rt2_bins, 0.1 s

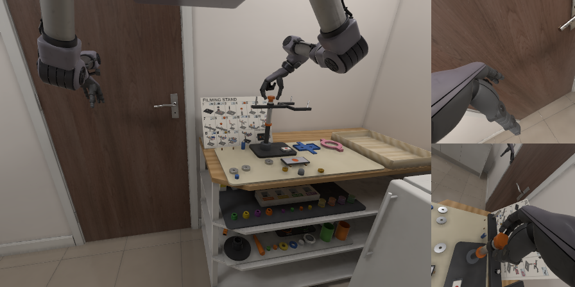R 450 -419 305, 0 -1 -100, 44 90 -1, 41, tips 15 19 124, 23 74 126, 5 74 126, -11 40 66, -27 38 59. L 592 424 272, 0 0 -100, -100 0 0, 96, tips 15 12 123, 26 -105 124, 5 -106 125, -16 -106 122, -40 -102 103. Base. Camera -480 37 471, 91 -17 -38, -19 -98 1

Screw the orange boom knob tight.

0 128 127 128 128 129 158 146 128 128 128 128 128 128 128 128 128 128 128 128 128 128 128 128 128 128 128 128 128 0 128 128 128 128 128 128 128 128 128 128 128 128 128 128 128 128 128 128
